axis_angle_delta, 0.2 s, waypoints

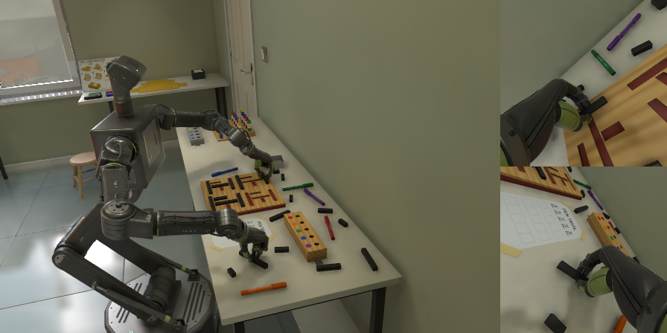R 493 -362 22, 1 2 -100, 62 79 2, 10, tips 15 34 124, 24 60 125, 7 59 125, -10 40 62, -21 39 57. L 517 191 34, 1 1 -100, -97 -23 -1, 11, tips 15 -32 125, 24 -58 125, 7 -57 125, -10 -43 56, -22 -42 51. Base. Camera 606 -1416 832, -9 90 -42, 100 6 -7

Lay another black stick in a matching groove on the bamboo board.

right position: -0.1 0.7 1.4; rotation: 0.74 -0.05 -0.67 0.7; gripper: 0.0; thumb: 0.1 1.7 -0.6; index: -0.1 -0.8 -0.3; middle: -0.1 -1.0 -0.4; ring: 0.0 0.0 -0.1; little: 0.0 0.1 -0.1
left position: 0.0 0.0 0.0; gripper: 1.5; thumb: 0.0 0.3 0.0; index: 0.0 -0.3 0.0; middle: 0.0 -0.3 0.0; ring: 0.0 0.0 0.0; little: 0.0 0.0 0.0
